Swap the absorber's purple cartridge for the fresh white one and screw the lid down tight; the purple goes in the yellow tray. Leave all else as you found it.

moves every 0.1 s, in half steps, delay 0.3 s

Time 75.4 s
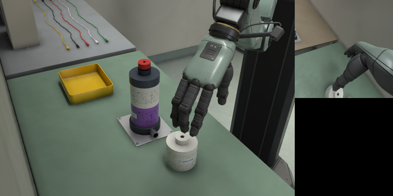C534 R532609396500600500437500422115t519487648i527625649m505626650r484626645e581599485

hold
R500494500
R500482500e500482500
R500464500e500464500
R500452500e500456498
R500450502e498456498
R500456500e500458498
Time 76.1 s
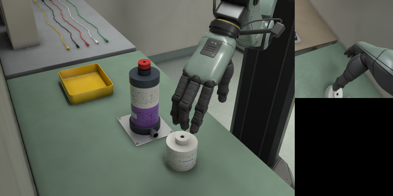C534 R532607395500600500437500422115t519487648i527625649m505626650r484626645e581598484

R500460500e500460500
R500466500e502462502
R500478500e504468506
hold
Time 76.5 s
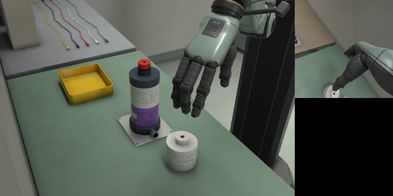C534 R532595396500600500437500422115t519487648i527625649m505626650r484626645e581588484

hold
R500500500
hold
hold
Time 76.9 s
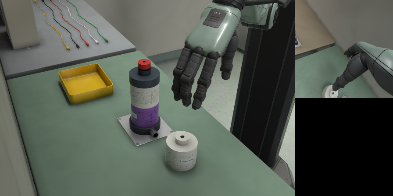C534 R532591396500600500437500422115t519487648i527625649m505626650r484626645e581582485

R493500516t500503501i500497501m500497500r500497500
R481504535500502500500t500506501i500494501m500493500r500493500
R468508560t500509501i500491501m500490500r500491500
R458510579500502500500t500510500i500490500m500490500r500490500
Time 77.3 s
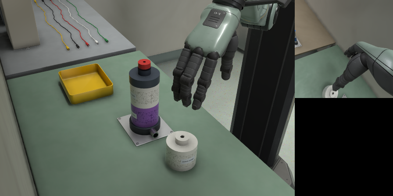C534 R532591396500600500437500422115t519487648i527625649m505626650r484626645e581582485

R452510589500504500500t500510500i500490500m500490500r500490500
R449512593t500511500i500490500m500489500r500489500
R451512593502504500500t500511500i500490500m500489500r500489500
R451512591502504500500t500511500i500490500m500489500r500489500
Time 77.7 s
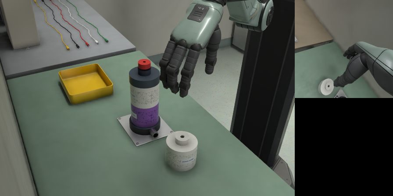C534 R524593410500600500436500423096t520498649i527613650m505614650r484615645e580586492

R449512591500504500500t500511500i500490500m500489500r500489500
R449514593t500499500i500501500m500499500r500495500
R451512593502504500500t500510499i500495499m500497499r500495500
R451514591t500499500i500498500m500498500r500499500
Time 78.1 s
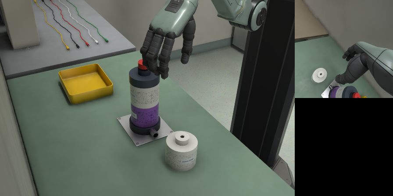C534 R513596431500600500434500425069t520512649i527600650m505600650r484601645e579590504

R456520583502504500500t500503500i500496500m500495500r500497500
R461526573t500504500i500497500m500499500
R470532556t501521497i500489498m500496499
R479540541500502500500t499500500i500499500m500499500
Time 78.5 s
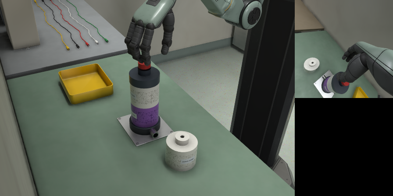C534 R503599451500600499432500427059t520517649i527596650m505596650r484595645e578592514

R488544521t500501500i500499500m500499500
R495538508t500491501i500504501m500500501
R500524500
hold
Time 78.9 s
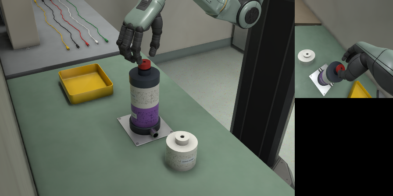C534 R497607463500600499431500428047t519526648i527590650m505593649r484593645e579594520

R500500500
hold
R500500500
hold
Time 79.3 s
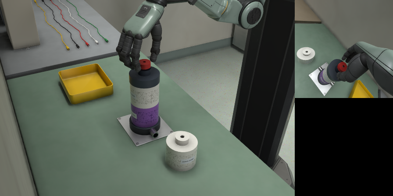C534 R497611463500600500431500428053t520520648i527592650m505593650r484593645e582595522

hold
R498502500t500504500i500496500m500496500r500496500
R498504502502500500500t500505500i500495500m500495500r500495500
Rt500505500i500494500m500495500r500495500
R500502500t500504500i500494500m500495500r500495500
Rt500503500i500494500m500495500r500495500
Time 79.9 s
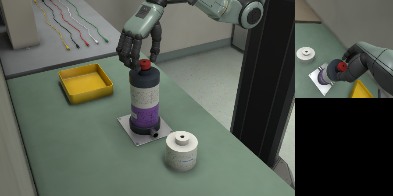C534 R496611463500600500431500428052t520521649i527592650m505592650r484593646e582595522

R500500500t500503500i500494500m500495500r500495500
Rt499503500i500494500m500495500r500495500
Rt499504500i500494500m500495500r500495500
Rt500504500i500499500m500495500r500495500
